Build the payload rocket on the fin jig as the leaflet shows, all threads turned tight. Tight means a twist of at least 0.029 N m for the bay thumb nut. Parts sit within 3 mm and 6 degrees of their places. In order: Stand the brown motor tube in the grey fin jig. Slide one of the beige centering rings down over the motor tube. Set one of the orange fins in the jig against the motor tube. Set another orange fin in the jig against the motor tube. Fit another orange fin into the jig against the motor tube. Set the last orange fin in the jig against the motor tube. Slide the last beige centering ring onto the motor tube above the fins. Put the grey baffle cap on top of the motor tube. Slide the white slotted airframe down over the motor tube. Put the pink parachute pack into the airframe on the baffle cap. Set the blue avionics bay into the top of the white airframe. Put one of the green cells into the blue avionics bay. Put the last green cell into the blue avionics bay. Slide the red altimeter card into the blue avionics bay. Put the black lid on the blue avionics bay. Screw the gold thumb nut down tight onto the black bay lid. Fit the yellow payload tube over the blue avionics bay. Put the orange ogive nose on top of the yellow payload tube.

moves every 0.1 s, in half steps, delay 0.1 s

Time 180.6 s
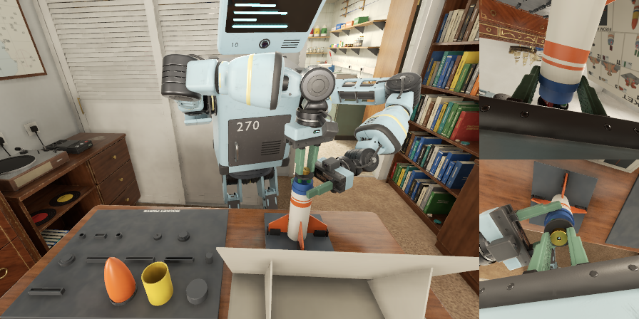C527 R539572372501600500402501483024e464515390 L537586372410517460540500408055e634535439

R500500500500618500500
R500500498500618500500e505474512
R500500498500620500500
R500500500500620502500
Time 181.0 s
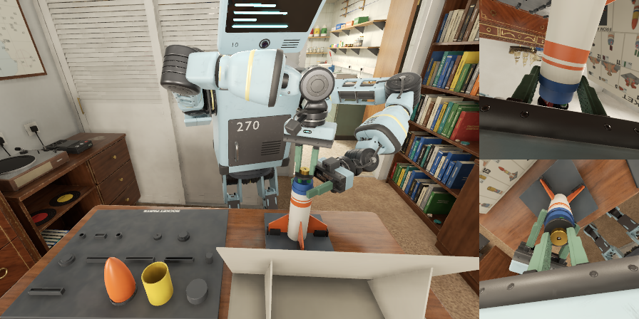C527 R539572372501600500424501565024e465510393 L537586372410518460540500408055e634535439

R500502500502612500510
R500500500500570500509
R498500498500526500500
R500500500
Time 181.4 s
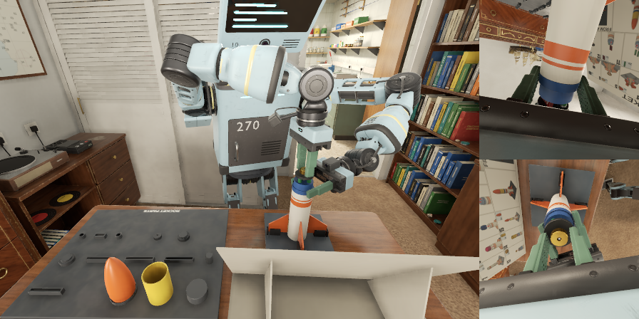C527 R539572372501600499477501597034e466507394 L537586372410518460540500408055e634535439

R500502500500492500500
R500500500500450500500
R500500500500408500500
R500500500500386500500
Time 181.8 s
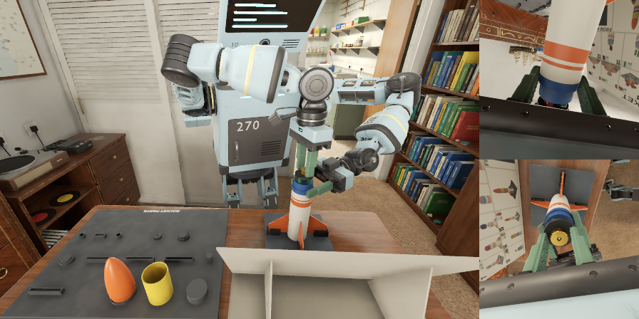C527 R539572372501600500456501590033e465509393 L537586372410518460540500408055e634535439

R500502500498384500500
R500502500498382500500e497518492
R500500500500382500500
R500500500500384500500
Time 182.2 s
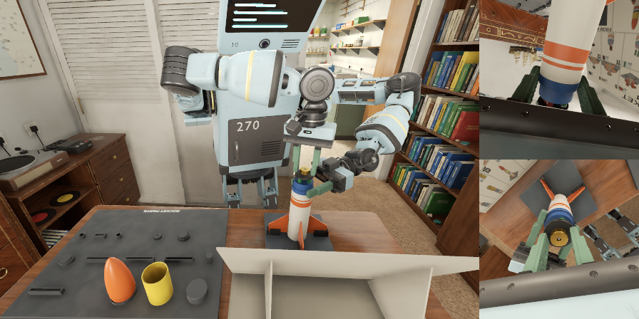C527 R539572372501600500403501525033e464513391 L537586372410518460540500408055e634535439

R500502500498382500500
R500500500498382500500
R500500500500384500500
R500500500500384500500
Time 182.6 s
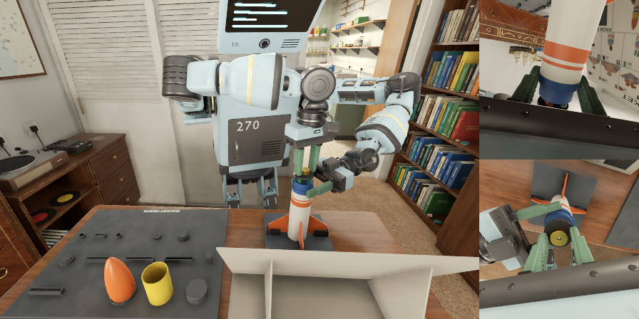C527 R539572372500600500419500442033e464518389 L537586372410518460540500408055e634535439

R500500500500382498500
R498500500500382498500e498512494
R498502500498382500500
R500500500498382500500
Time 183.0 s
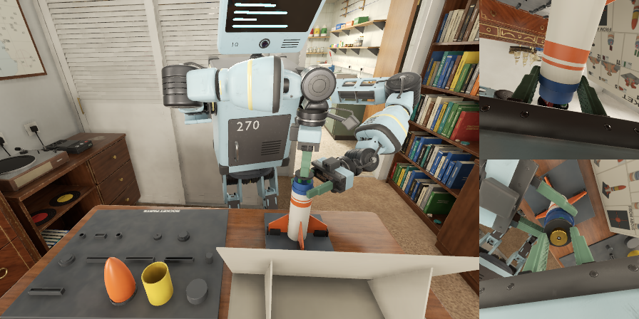C527 R539572372500600501481501402033e464521388 L537586372410518460540500408055e634535439

R502500500500384500500
R500500500500382500500
R500502500498382500500
R500500500498382500500
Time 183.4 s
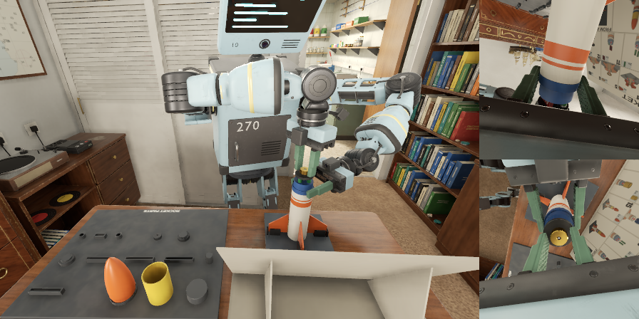C527 R539572372500600500563500422033e464524387 L537586372410518460540500408055e634535439

R500500500500384500500e500508498
R500500500500384500500
R500500500500382500500
R500500500500382500500
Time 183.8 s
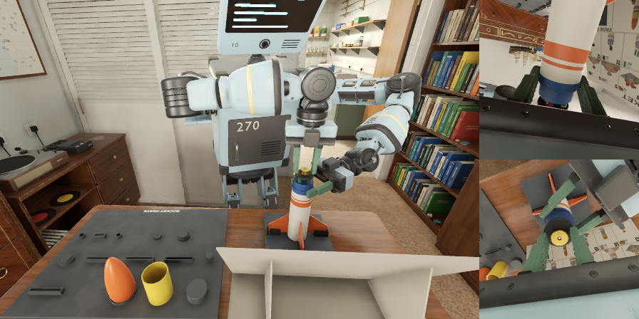C527 R539572372500600499600500508033e464528386 L537586372410518460540500408055e634535439

R502500500500382500500
R500502500498384500500
R500500500498390498497
R500500500500432500500
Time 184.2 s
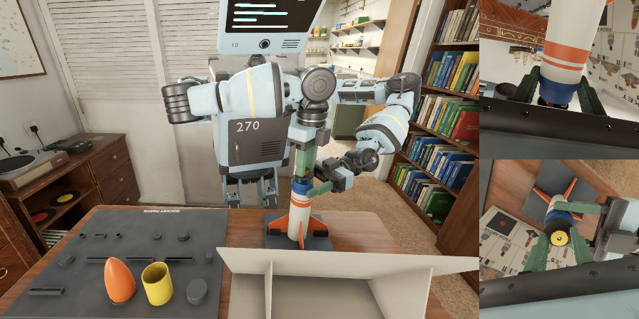C527 R539572372500600499566500575033e464530386 L537586372410518460540500408055e634535439

R500500500500474500497
hold
R500500500500502500497
hold
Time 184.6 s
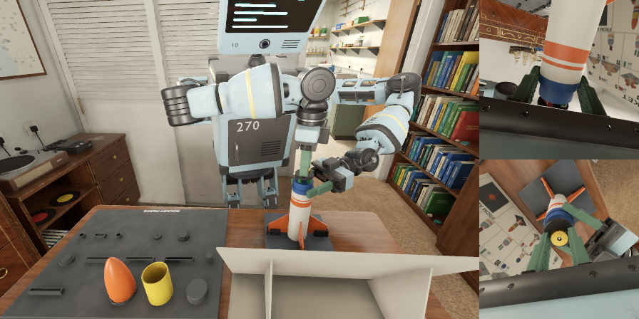C527 R539572372501600499540500592025e464531386 L537586372410518460540500408055e634535439

R500500500500500500497
hold
hold
hold
R500500498500548500500e500488502
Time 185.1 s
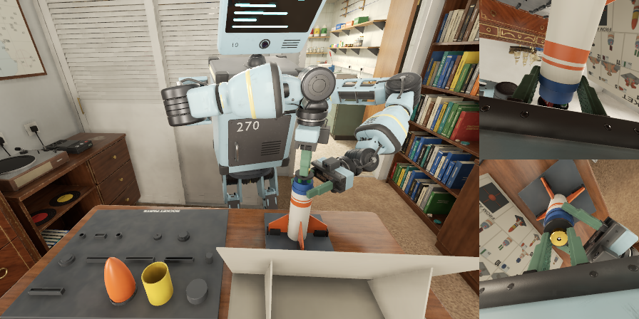C527 R539572372501600500540500592025e464531386 L537586372410518460540500408055e634535439

R500500498500598500500
R500500500502616500500
R500500500502616500500
R500500500500618500500
